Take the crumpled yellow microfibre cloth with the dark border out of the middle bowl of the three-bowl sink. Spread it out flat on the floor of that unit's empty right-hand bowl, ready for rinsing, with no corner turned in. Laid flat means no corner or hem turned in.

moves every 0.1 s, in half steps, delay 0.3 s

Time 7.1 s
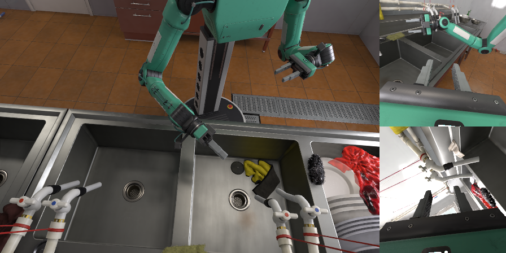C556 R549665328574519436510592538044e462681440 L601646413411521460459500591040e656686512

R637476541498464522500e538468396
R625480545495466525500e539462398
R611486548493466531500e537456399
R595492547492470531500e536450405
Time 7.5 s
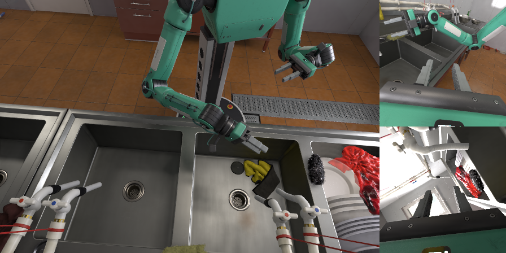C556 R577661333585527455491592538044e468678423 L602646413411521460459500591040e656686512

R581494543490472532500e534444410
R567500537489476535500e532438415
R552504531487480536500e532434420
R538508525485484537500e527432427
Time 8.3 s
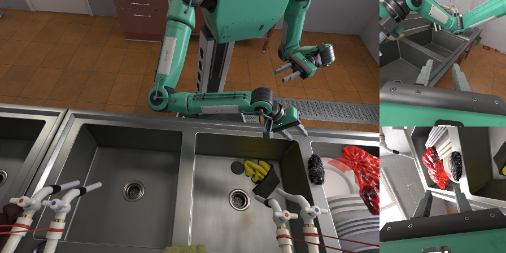C556 R609660347573564477436576510044e483652383 L602646413411521460459500591040e656686513

R489506488483496532500e516432458
R484502482482498530500e515434463
R478502480484502529500e513440468
R476498476484502526500e511442474
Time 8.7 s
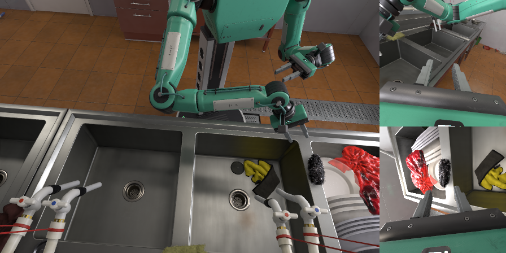C556 R609662346558576471420560498044e486642375 L602646413411521460459500591040e656686513

R476496476485502524500e509444477
R476494476484502522500e509450482
R475494477485504519500e508458485
R478492480488504515500e505464488
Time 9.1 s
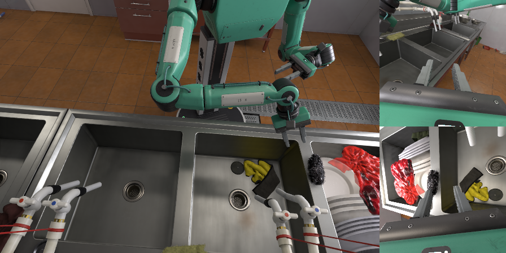C556 R605663341542582461410543492044e489628368 L602646413411521460459500591040e656687513

R479492482491504514500e504470491
R484492486492502511500e505474493
R488494490495502507500e502482495
R492494493496502505500e503488496
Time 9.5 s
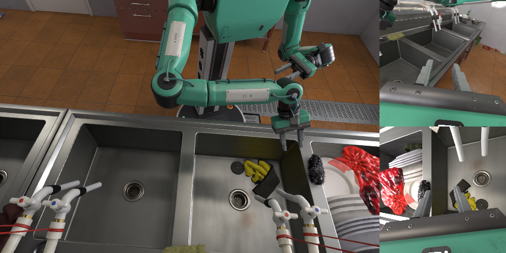C556 R600661335529582451405528491044e490617365 L602646413411521460459500591040e656686513

hold
hold
hold
hold
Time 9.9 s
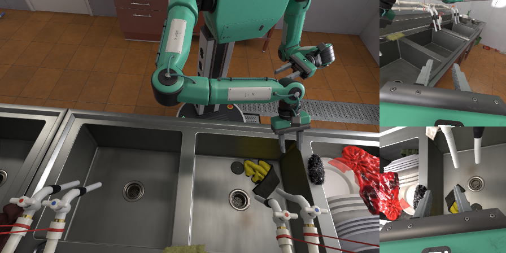C556 R598661333525582449403524491044e491614364 L602646413411521460459500591040e656687512

hold
R499504503 L498504501
R499514503e500516500 L498514501e502514499
R498526501e500530500 L499528503e503530496
R498538501e500542500 L499540503e503542496
R498546501e500548500 L500546500e498544501
R499550503e501550502 L498550501e497542504
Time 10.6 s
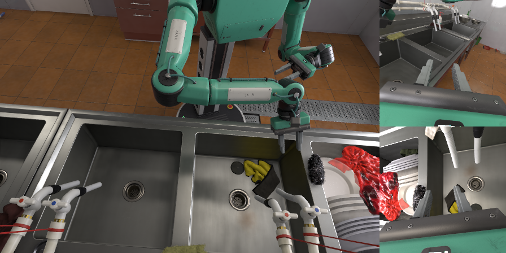C556 R598662333525582448403524491044e491615364 L602647413411521460459500591040e656687513

R499544503e501544502 L499544503e499540503
R499540503e502540499 L499542503e500540500
R499536503e502540499 L499538503e500542496
R498538501e500542500 L499538503e502542495
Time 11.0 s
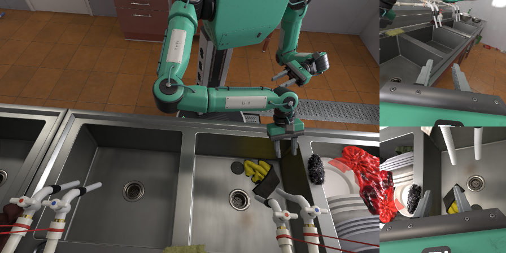C556 R598672333525582449403524491044e491625364 L602657413411521460459500591040e655696514

R498540501e500542500 L498540501e503542496
R498542501e502544499 L498542501e501542497
R501540502e502542499 L499540503e499542498
R501538502e502542499 L499540503e501542497
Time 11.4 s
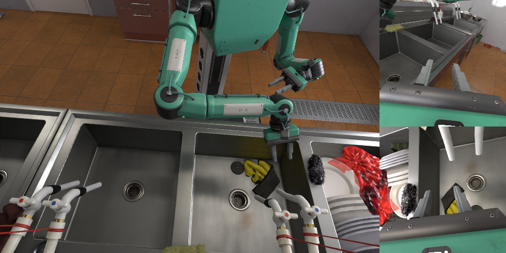C556 R598681333525582448403524491044e491633364 L602666413411521460459500591040e655705514

R499538503e502542499 L499538503e502542495
R499538503e500542500 L500538500e502542495
R498540501e500542500 L500540500e501542497
R498538501e500542500 L498538501e501542497
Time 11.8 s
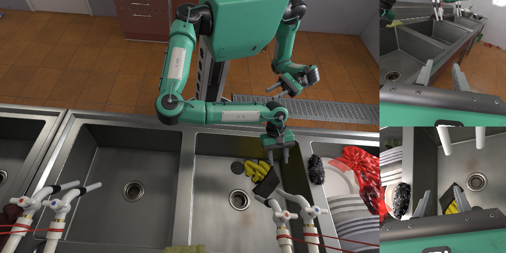C556 R598690333525582449403524491044e491643364 L602675413411521460459500591040e655714514

R498536501e500540500 L499538503e500542496
R499528503e502536499 L499530503e503542492
R499518503e502526499 L499518503e503534489
hold
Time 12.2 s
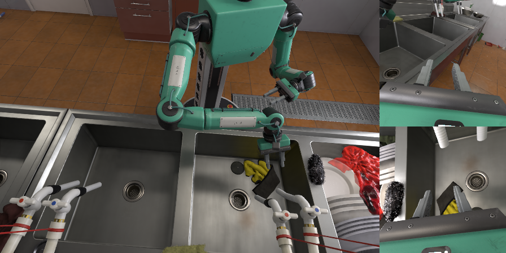C556 R598699333525582448403524491044e491651364 L602684413411521460459500591040e655722514

L498500501
hold
hold
hold
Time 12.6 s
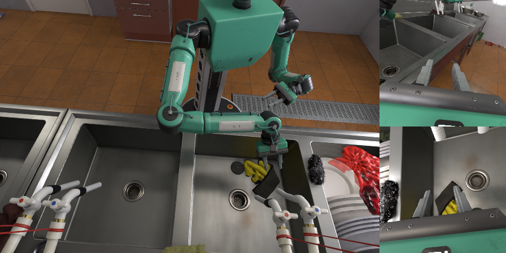C556 R598703333525582448403524491044e491656364 L602688413411521460459500591040e656729512

R504522498501500502500
R506546495501500506500
R510572493503500510500 L501500502
R513590491504500512500e539532505
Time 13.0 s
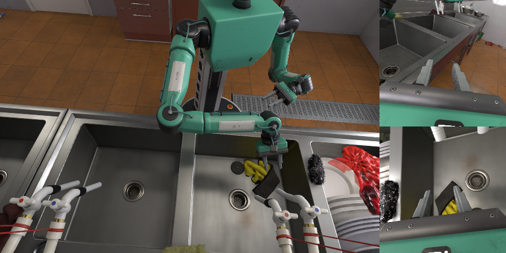C556 R598703333525582448403524491044e491656364 L602688413411521460459500591040e656729512

R515600490505500513500e544536506
R514600488503500514500e548538509
R513602491505500513500e551542512
R512602489505500513500e552540513
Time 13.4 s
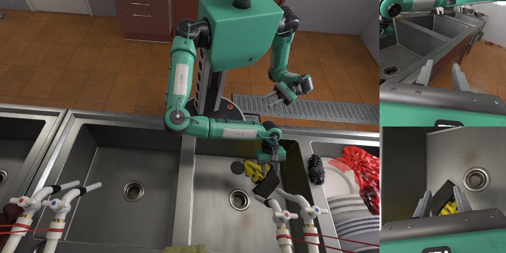C556 R600720331519585451402517492044e496662365 L602688413411521460459500591040e656729513

R512600489504500512500e556540516
R512594489502500512500e558540519
R511578492501500511500e550534519
R507556496502500508500e540524515
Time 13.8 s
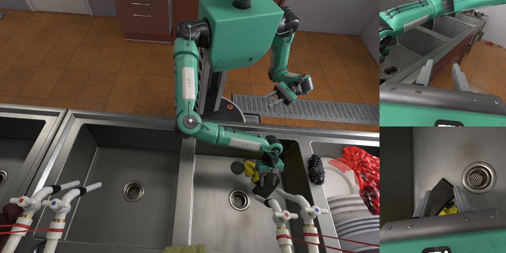C556 R603745328509588454400506492044e509672368 L602688413411521460459500591040e656729512

R504526498
hold
R498500501
hold
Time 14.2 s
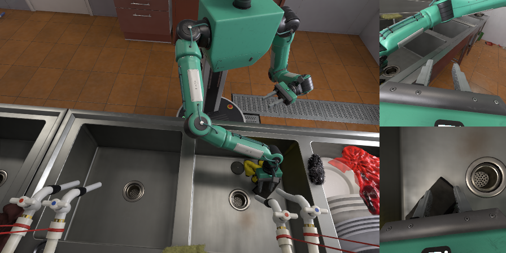C556 R605758327503589455400500492044e518677371 L602688413411521460459500591040e656729513

R498498501500498500492
R496498502500492500500
R496498502500484500500
R494500501500474500500
R492500502500466500500
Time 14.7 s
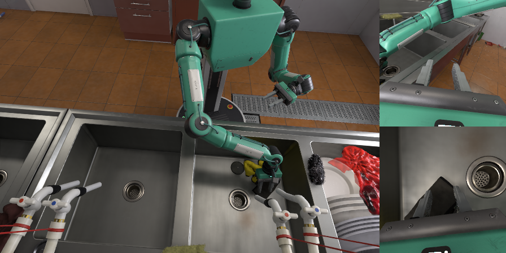C556 R605758327504589455400500491036e517678371 L602688413411521460459500591040e656729513

R490502503500464500500
R491502505500462500500e469486492
R491502505500462500500
R490500503500462500500
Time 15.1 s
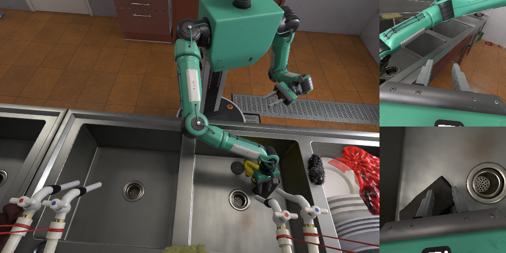C556 R604758327511589456403500474036e513677370 L602688413411521460459500591040e656729513

R492500502500462500500
R491500505500462500500
R492502506500462500500
R491502505500464500500
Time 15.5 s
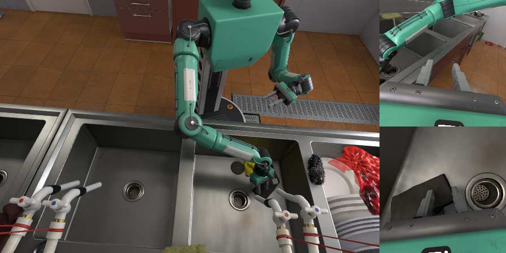C556 R602759327524589462416499446036e505674368 L602688413411521460459500591040e656729513

R491502505500464500500e486484494
R488500504500462500500
R489500506500462500500
R490502507500462500500
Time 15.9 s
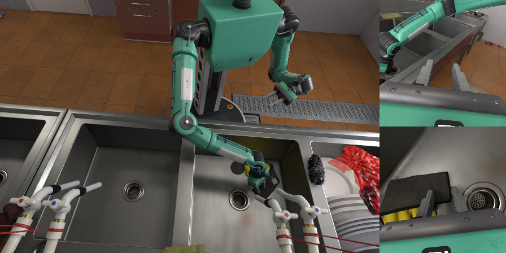C556 R601760328532589469431499427036e501672368 L602688413411521460459500591040e656729513

R489502506500462500500
R489500506501462502500
R489500506501462502500
R490500507500462500500
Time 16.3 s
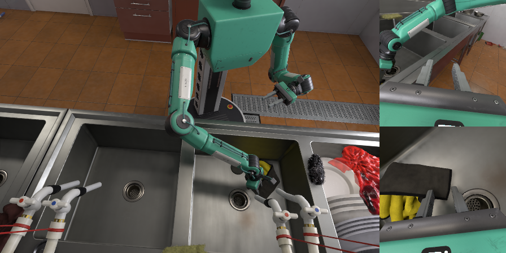C556 R599760329540589479454500411036e498669367 L602688413411521460459500591040e656729512

R488502506500462500500
R488502506500462500500e500510504
R489502506500470500500e502506504
R494500505500478500500
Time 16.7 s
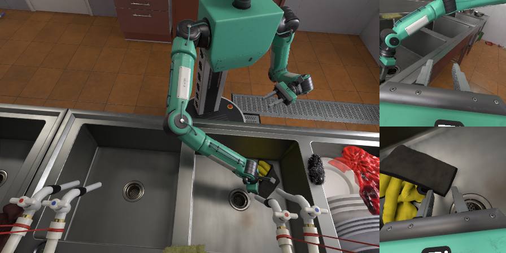C556 R597761330543590493483500401036e496670367 L602688413411521460459500591040e656729512

R496500505500488500500
hold
hold
hold
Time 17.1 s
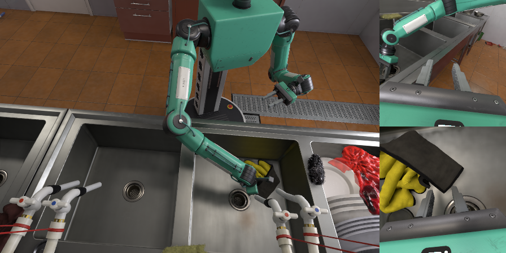C556 R595762331544590502503500400036e496671368 L602688413411521460459500591040e656729513

hold
hold
R500496500
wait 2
R498498501
hold
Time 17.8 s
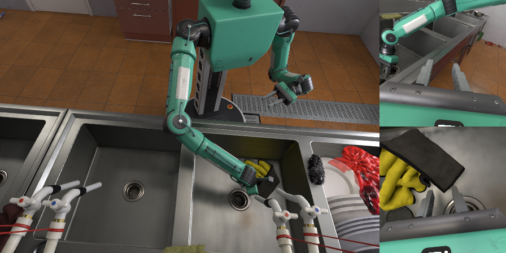C556 R595761331544590502504500400036e496671368 L602688413411521460459500591040e656729513

hold
R501504502
R501510502
R501518502
R500522500498500501500
R501526502
R501524502
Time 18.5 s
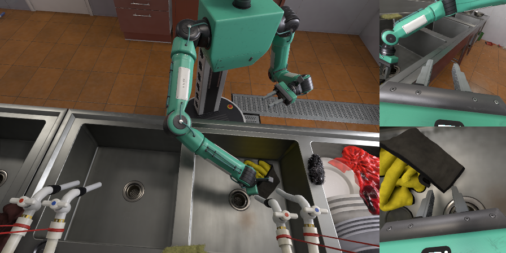C556 R595763331544590502504500400036e496672368 L602688413411521460459500591040e656729513

R501520502
R501514502
hold
hold
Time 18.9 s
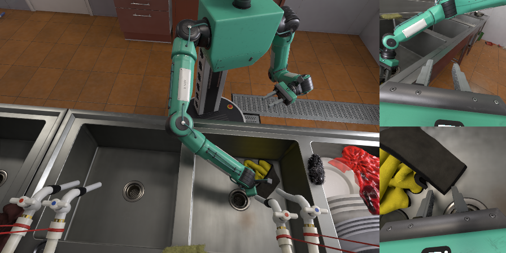C556 R595768331544590502504500400036e498675369 L602688413411521460459500591040e656729513

hold
R498498501
R498500501
R498504501
R500506500
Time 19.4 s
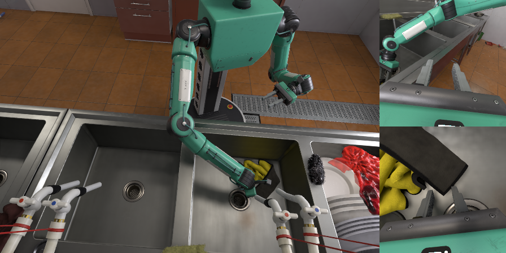C556 R595770331544590501504500400036e499676370 L602688413411521460459500591040e656729513

R501506502
R501506502
R498504501
R498498501
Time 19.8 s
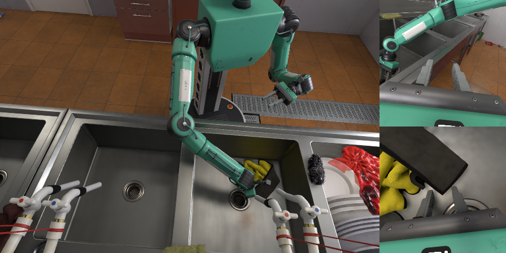C556 R595771330544590501504500400036e499677370 L602688413411521460459500591040e656729513

hold
hold
hold
hold
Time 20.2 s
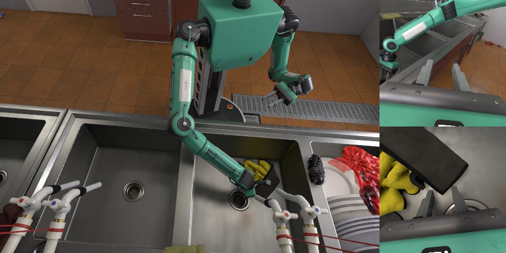C556 R595772331544590501504500400036e500678370 L602688413411521460459500591040e656729513

hold
R501498502500498500464
hold
hold
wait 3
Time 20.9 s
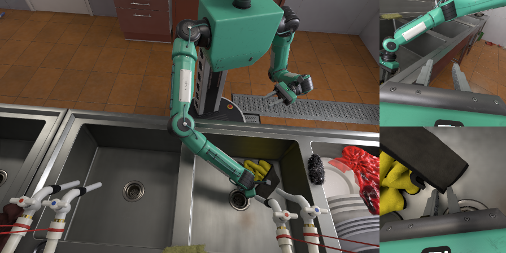C556 R595772331544590502505500400007e500678370 L602688413411521460459500591040e656729513

hold
R499492503
R498486505500502500500
R497474506
R497466508499502498500
R497454508496502497500
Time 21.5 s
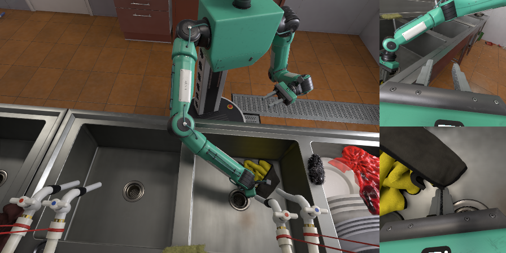C556 R595771331544590502505500400003e500678370 L602688413411521460459500591040e656729513

R497448511496504497500
R495436512497504499500e473458487
R494428514497504499500e468450487
R495412516495504498500
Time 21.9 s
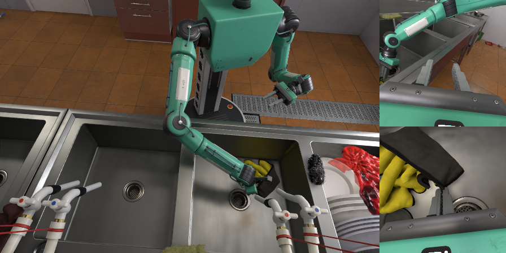C556 R595763332545589500503498400003e495674369 L602688413411521460459500591040e656729513

R494406519495506498500
R492398520495506498500
R492394520494506497500e461442495
R491390521494506497500e462440497
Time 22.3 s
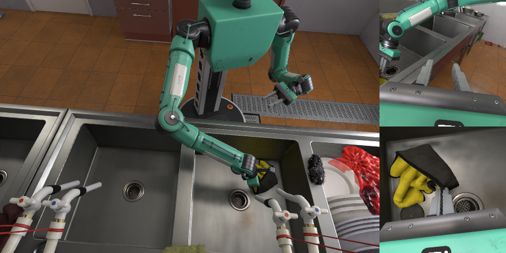C556 R594747335545589495499495400003e488664366 L602688413411521460459500591040e656729513

R491388521494506497500e466444500
R489390522495506498500e470450502
R488392520495506498500e472450503
R485388519494508497500e467448506
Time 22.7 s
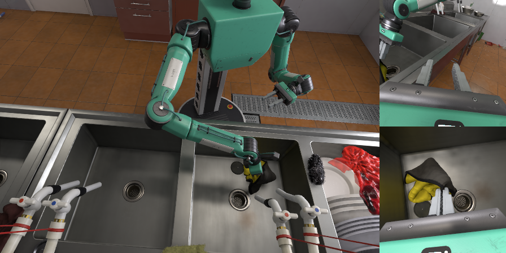C556 R592725339547588489494491401003e480651365 L602688413411521460459500591040e656729513

R482390518494508497500e468448508
R482388516494506497500e473448509
R479390516496506497500e474450511
R476392515496506497500e471452513 Le501500497
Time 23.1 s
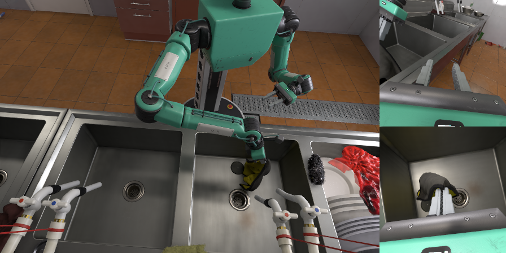C556 R589702343548586483488486402003e473640366 L602688413411521460459500591040e656729513

R474394516495506498500e472454515
R472390512494506497500e471452518
R471394513494506497500e472456519
R468394512494506497500e473458521
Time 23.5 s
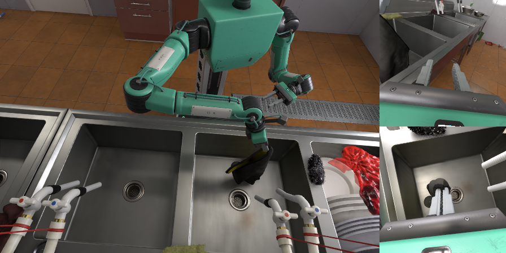C556 R585679346549584478484483403003e466630368 L602688413411521460459500591040e656729512

R464396512495506498500e471462522
R460394510495506498500e470460525
R455398510496506497500e467462528
R451400510494508497500
